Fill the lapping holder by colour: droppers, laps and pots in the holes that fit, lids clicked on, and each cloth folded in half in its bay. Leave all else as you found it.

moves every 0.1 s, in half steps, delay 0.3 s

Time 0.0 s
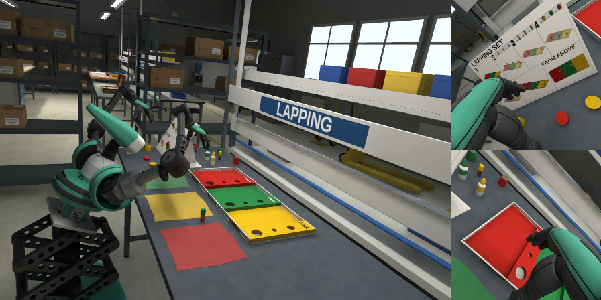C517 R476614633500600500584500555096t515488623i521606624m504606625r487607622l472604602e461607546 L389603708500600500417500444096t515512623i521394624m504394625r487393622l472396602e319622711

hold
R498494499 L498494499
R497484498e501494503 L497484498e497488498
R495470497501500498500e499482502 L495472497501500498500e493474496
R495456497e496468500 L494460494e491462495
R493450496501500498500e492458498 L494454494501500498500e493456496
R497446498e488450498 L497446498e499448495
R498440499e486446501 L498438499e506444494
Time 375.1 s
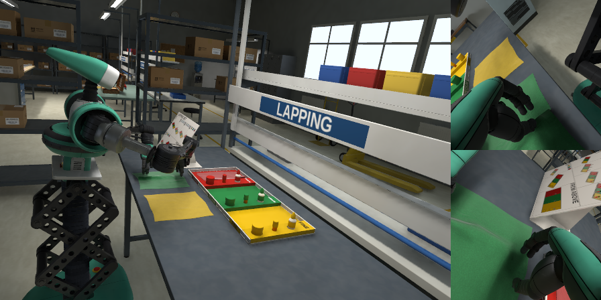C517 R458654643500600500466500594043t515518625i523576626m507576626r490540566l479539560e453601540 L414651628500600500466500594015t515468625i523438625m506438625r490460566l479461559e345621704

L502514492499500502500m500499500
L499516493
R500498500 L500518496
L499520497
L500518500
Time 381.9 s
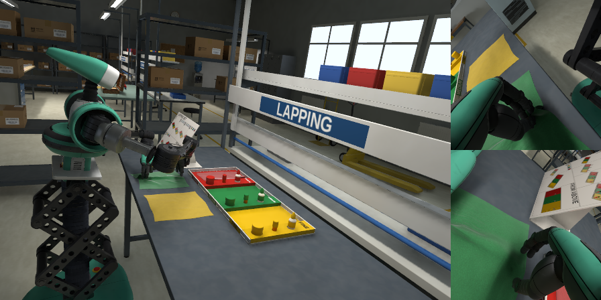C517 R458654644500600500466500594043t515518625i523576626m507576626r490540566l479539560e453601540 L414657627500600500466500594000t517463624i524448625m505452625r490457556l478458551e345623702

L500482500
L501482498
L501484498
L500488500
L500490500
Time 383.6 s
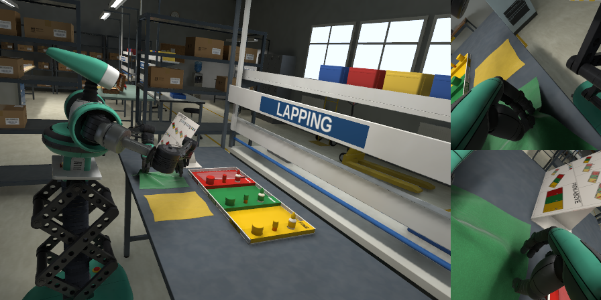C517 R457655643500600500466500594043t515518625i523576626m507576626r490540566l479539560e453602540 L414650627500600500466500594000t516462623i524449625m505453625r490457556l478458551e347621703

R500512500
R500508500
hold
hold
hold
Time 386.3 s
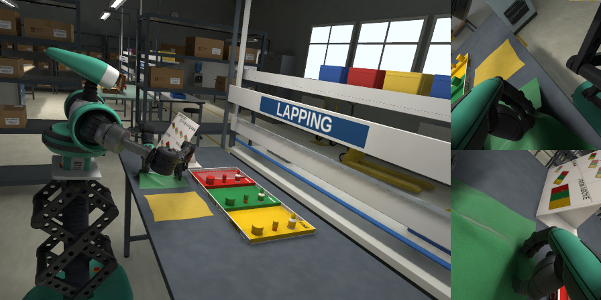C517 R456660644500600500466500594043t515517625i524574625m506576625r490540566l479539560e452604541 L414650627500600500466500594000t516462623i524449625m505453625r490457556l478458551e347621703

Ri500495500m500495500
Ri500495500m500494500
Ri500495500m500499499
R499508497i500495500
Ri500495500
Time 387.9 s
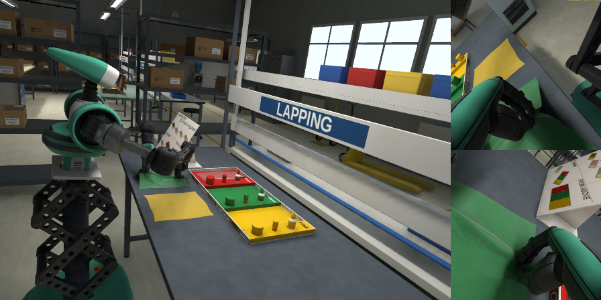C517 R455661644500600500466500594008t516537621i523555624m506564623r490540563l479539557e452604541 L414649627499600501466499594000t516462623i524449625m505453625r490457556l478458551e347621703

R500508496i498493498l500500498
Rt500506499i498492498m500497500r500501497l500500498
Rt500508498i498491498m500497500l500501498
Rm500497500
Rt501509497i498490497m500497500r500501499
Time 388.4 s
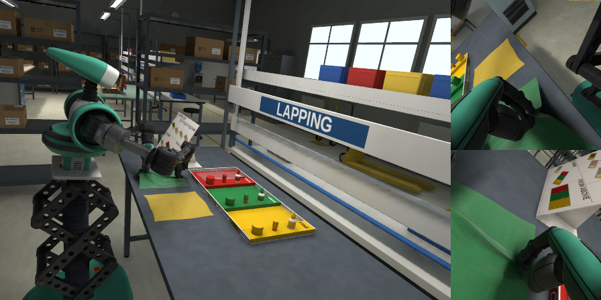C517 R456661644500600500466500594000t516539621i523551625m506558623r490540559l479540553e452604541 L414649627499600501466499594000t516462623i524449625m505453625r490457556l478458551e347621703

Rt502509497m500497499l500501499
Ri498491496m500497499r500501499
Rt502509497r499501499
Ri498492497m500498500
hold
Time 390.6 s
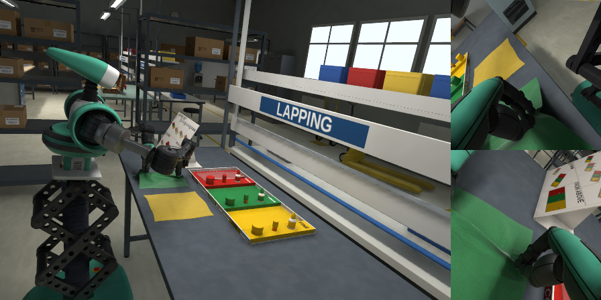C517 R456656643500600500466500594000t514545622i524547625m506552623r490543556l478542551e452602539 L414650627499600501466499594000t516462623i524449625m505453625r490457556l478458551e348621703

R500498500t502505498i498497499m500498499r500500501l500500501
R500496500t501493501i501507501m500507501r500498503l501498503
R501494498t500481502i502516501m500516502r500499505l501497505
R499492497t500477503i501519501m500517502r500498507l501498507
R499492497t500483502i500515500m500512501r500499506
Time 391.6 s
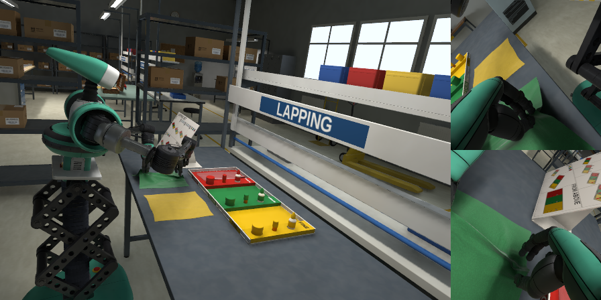C517 R456654642500600500466500594031t515524624i524570625m506570625r490541565l479539559e453602539 L414650627499600501466499594000t516462623i524449625m505453625r490457556l478458551e348621703

hold
R500500500
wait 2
R500502500
R497508501
R497518501
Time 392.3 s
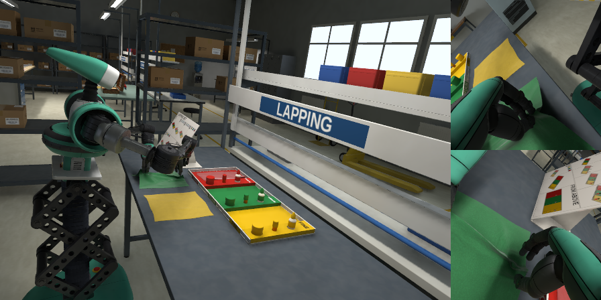C517 R456653642500600500466500594031t515524624i524570625m506570625r490541566l478539560e453601539 L414650627499600501466499594000t516462623i524449625m505453625r490457556l478458551e348621703

R497524501
R498524499
R500518500
R500514500
hold
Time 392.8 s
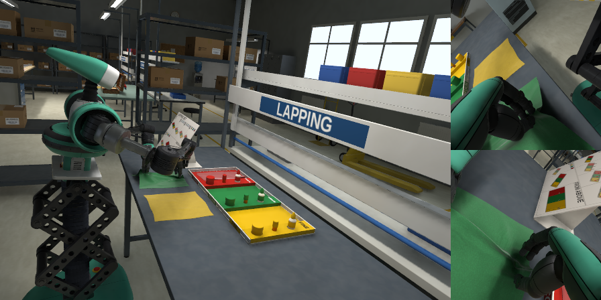C517 R456657642500600500466500594031t515524624i524570625m506570625r490541566l478539560e452603539 L414650627499600501466499594000t516462623i524449625m505453625r490457556l478458551e348621703

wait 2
R500500500
R500502500
R500504500
R498506499
R498506499
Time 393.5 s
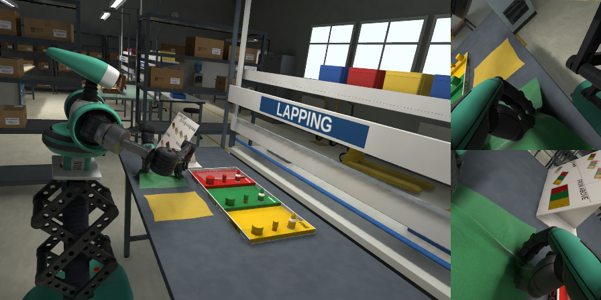C517 R456659642500600500466500594031t515524624i524570625m506570625r490541566l478539560e452604539 L414650627499600501466499594000t516462623i524449625m505453625r490457556l478458551e348621703

R500506500
R500506500
Ri499500500m501500500
hold
hold
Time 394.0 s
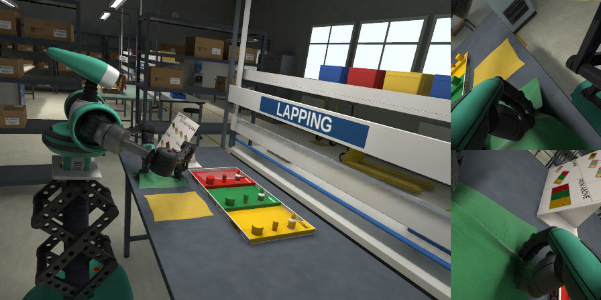C517 R456660642500600500466500594031t515524624i524570625m506570625r490541566l478539560e452605539 L414650627499600501466499594000t516462623i524449625m505453625r490457556l478458551e348621703

hold
hold
Rt501500501
Rm500500501
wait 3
Rt500504500i500498500m500497500
Rt500507500i500495500m500494500
hold
Rt500503499i500495500m500494499
Ri500495500m500494499
Ri500495500m500494500
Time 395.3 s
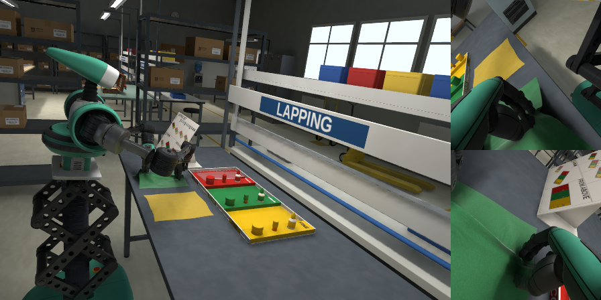C517 R456660642500600500466500594029t515524625i523568625m507568626r490541566l478539560e452605539 L414650627499600501466499594000t516462623i524449625m505453625r490457556l478458551e348621703

R500504500502500501500i500495500
Rt500502500i500494500m500495500
R501506498i500495500m500494500
Ri500494500
Ri500494500m499499500
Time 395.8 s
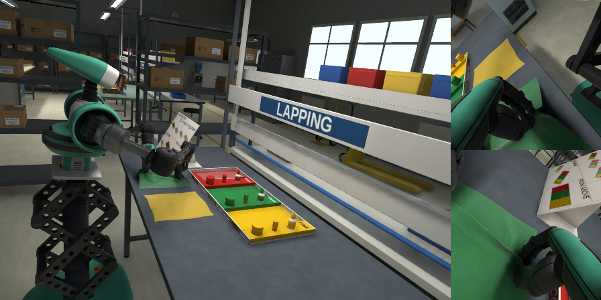C517 R456660642500600500466500594021t515525625i523561626m507560626r490541566l478539560e452605539 L414650627499600501466499594000t516462623i524449625m505453625r490457556l478458551e348621703

R500508496i500494500m499500499
Ri500493499
Rt500504499i500496499m500498499
Rt501510498i499495498m500495498r500500499l500500499
Rt502516496i498495497m500492497r500500497l501500497
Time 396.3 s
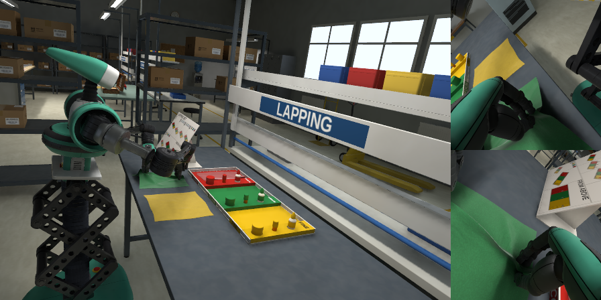C517 R456660643500600501466499594015t515526625i524553626m506558626r490541566l478539560e452605539 L414650627499600501466499594000t516462623i524449625m505453625r490457556l478458551e347621703

Rt502519495i498494497m499491497
Rt502518495r500500497l501501497
Ri499497499m500495499r500500497l501501497
Rt502518495i499496499
Ri499495498m500496499r500500497l500500498
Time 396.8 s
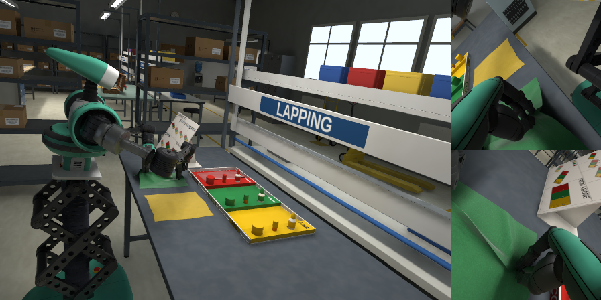C517 R456660642500600500466500594000t515531624i522544623m506550623r490541563l479539557e452605539 L414650626499600501466499594000t516462623i524449625m505453625r490457556l478458551e348621703

Rt502518494l500500498
R498504503m499496498r500501497l500500498
Rt502518494m499495498l500501498
Rr500501498
Rm500496498r500501498l500501499
Rl500501499
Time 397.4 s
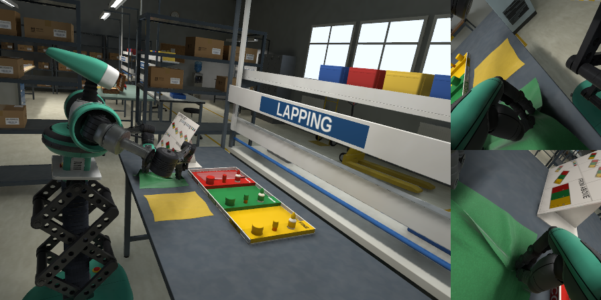C517 R456660642500600500466500594000t515534624i523545624m505548623r490541558l479540552e452605539 L414650627499600501466499594000t516462623i524449625m505453625r490457556l478458551e348621703

Rr499501499
Rr499501499
hold
R499502502
R499496502 L501500503498500499500
R499490502
R500482500
R500474500
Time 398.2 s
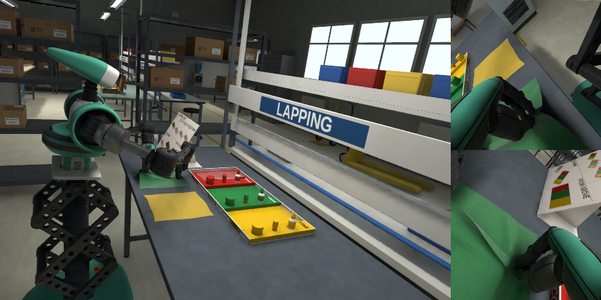C517 R456660642500600500466500594000t515534624i523545624m506548623r490543556l478542551e452605539 L414650627499600501466499594000t516462623i524449625m505453625r490457556l478458551e347621703

R500468500 L498498499
R500464500 L498492499
R500460500 L500486500
R500456500 L500476500
R500454500 L500468500
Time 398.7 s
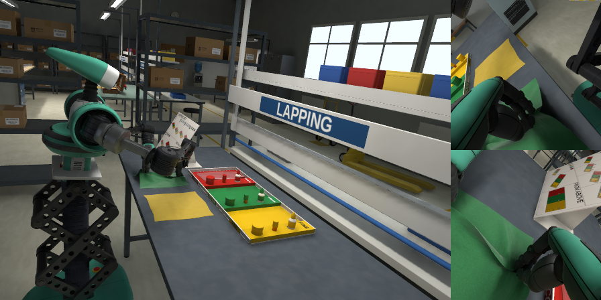C517 R456655642500600500466500594000t514535624i524545624m506547623r490543556l478542551e452603539 L414649627500600500466500594000t516462623i524449625m505453625r490457556l478458551e347621703

R498450499 L498458499
R498448499 L500452500
R500446500 L500448500
R500446500e507472504 L500448500
R500446500 L500448500
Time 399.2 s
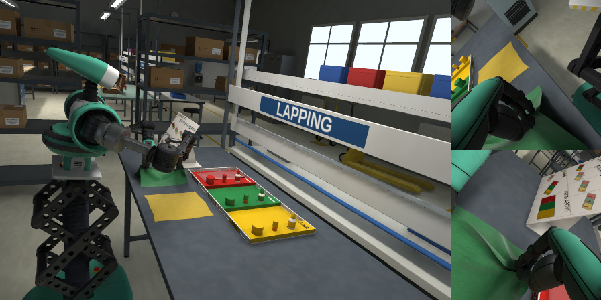C517 R456643642500600501466499594000t514535624i524545624m506547623r490543556l478542551e453598538 L414642627500600500466500594000t516462623i524449625m505453625r490457556l478458551e350619704

R500448500 L500448500
R498452499 L500452500
R500458500 L500458500
R500464500 L500464500
R500470500 L500470500
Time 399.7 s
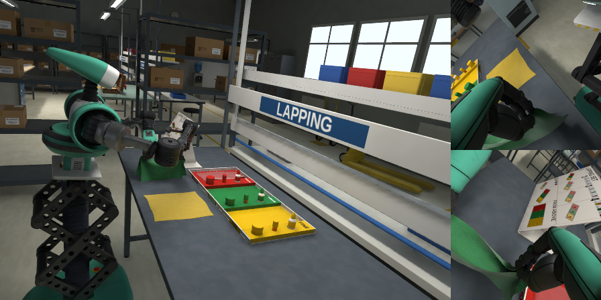C517 R456630642500600501466499594000t514536624i524545624m506547623r490543556l478542551e455593539 L414628627500600500466500594000t516462623i524449625m505453625r490457556l478458551e356614705

R500478500 L500478500
R500486500 L500486500
R500492500 L500492500
hold
hold
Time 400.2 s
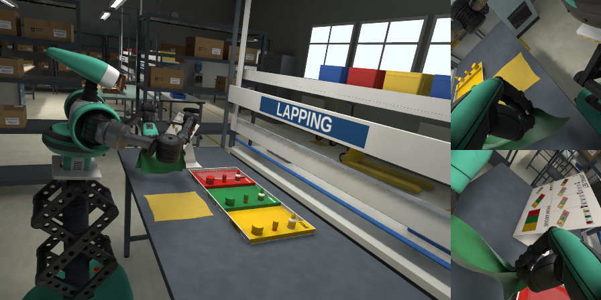C517 R456622642500600501466499594000t514536624i524545624m506547623r490543556l478542551e455590540 L414621627500600500466500594000t516462623i524449625m505453625r490457556l478458551e359612705

hold
hold
hold
hold
hold
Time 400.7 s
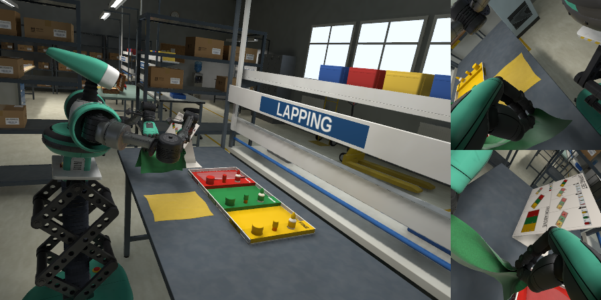C517 R456621642500600501466499594000t514536624i524545624m506547623r490543556l478542551e455590540 L414620627500600500466500594000t516462623i524449625m505453625r490457556l478458551e359612705

hold
hold
hold
hold
hold
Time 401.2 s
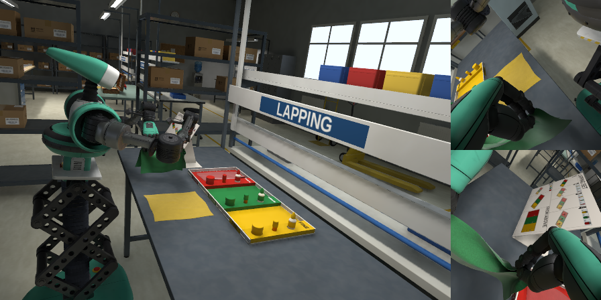C517 R456622642500600501466499594000t514536624i524545624m506547623r490543556l478542551e455590540 L414620627500600500466500594000t516462623i524449625m505453625r490457556l478458551e359612705

hold
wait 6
R500498500 L498500499
R502496501498500499500 L497500498501500498500
R503496502 L495500497
R504498500
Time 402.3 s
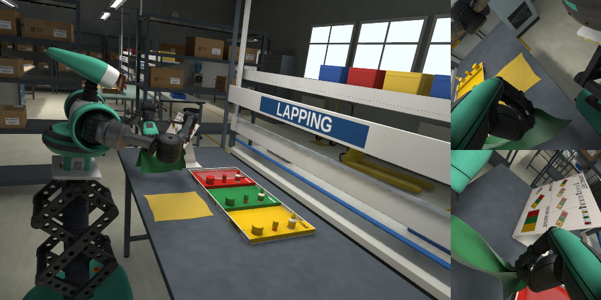C517 R456622642500600501466499594000t514536624i524545624m506547623r490543556l478542551e455590540 L414620627500600500466500594000t516462623i524449625m505453625r490457556l478458551e359612705

R504498500 L496498500
L497498498
R502500501 L497500498
R502500501 L497500498
hold
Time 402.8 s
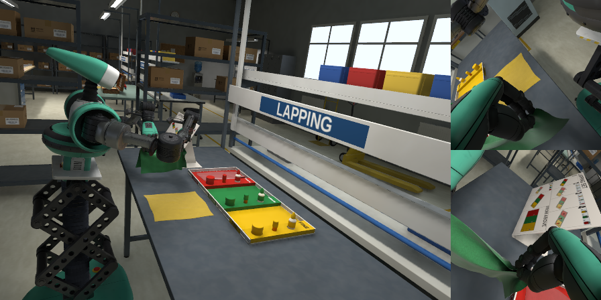C517 R457621642500600500466500594000t514536624i524545624m506547623r490543556l478542551e455590541 L414620627500600500466500594000t516462623i524449625m505453625r490457556l478458551e358612705

hold
hold
hold
hold
hold
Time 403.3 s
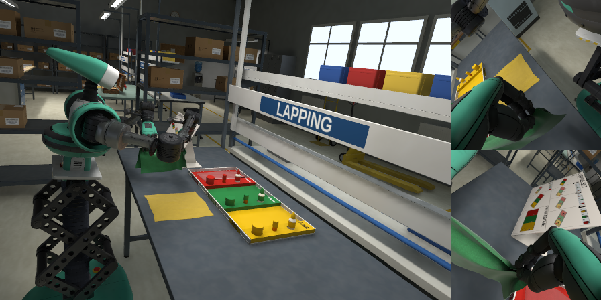C517 R457621643500600500466500594000t515536624i524545624m506547623r490543556l478542551e455590541 L413620626500600500466500594000t516462623i524449625m505453625r490457556l478458551e358612705

hold
hold
hold
hold
hold
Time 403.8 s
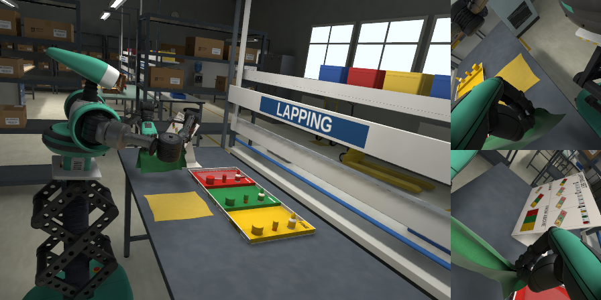C517 R457621643500600500466500594000t515536624i524545624m506547623r490543556l478542551e455590541 L413620626500600500466500594000t516462623i524449625m505453625r490457556l478458551e358612705

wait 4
B500494502
B500483506
B500470511
B500459515
B500450518
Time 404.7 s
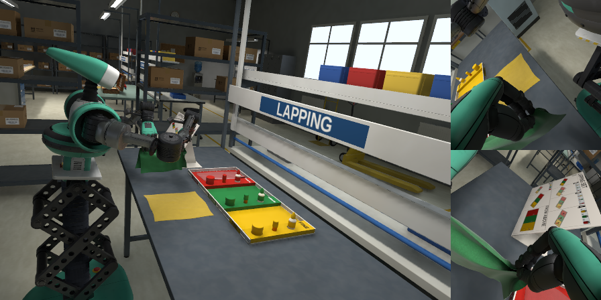C517 R457621642500600499466501594000t515536624i524545624m506547623r490543556l478542551e457590539 L413620626501600500465501594000t516462623i524449625m505453625r490457556l478458551e359612703

B500444520
B500442521
B500443521
B500446520
Lt501486495 B500451518
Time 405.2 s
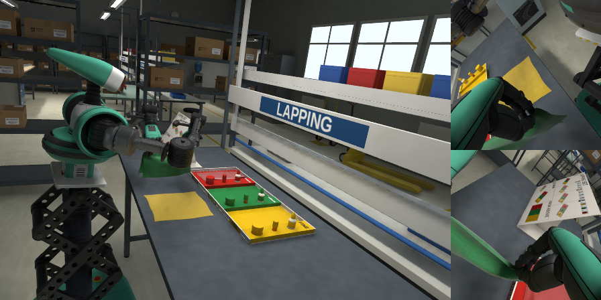C517 R467621626500600500460500592000t515536624i524545624m506547623r490543556l478542551e472590524 L424620607500600500459500591000t516462623i524449625m505453625r490457556l478458551e364612681

B500460515
B500471511
B500483506
R496500507 B501491504
B506486507
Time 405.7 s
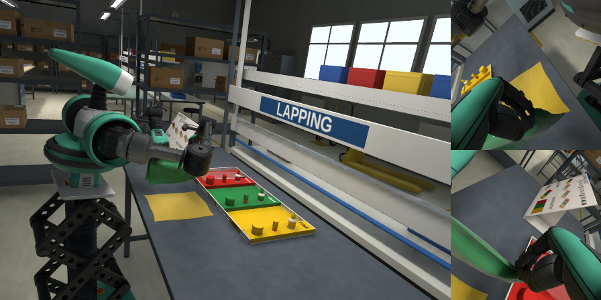C517 R476621612500600500454500589000t514536624i524545624m506547623r490543556l478542551e487590512 L434620590500600501454499589000t516462623i524449625m505453625r490457556l478458551e370612662

B512472514
B518457520
B520451523
B520452522
B516461519
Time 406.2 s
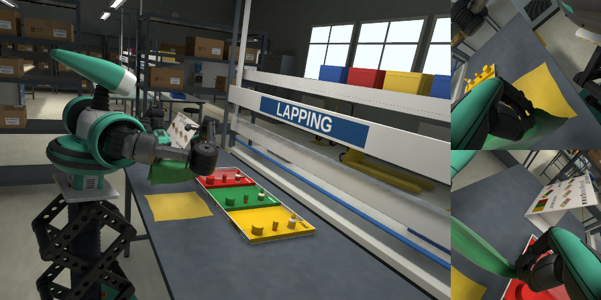C517 R481621611501600499451501587000t514536624i524545624m506547623r490543556l478542551e498590510 L440620588501600500451501587000t516462623i524449625m505453625r490457556l478458551e375612655

B510476512
hold
hold
hold
hold
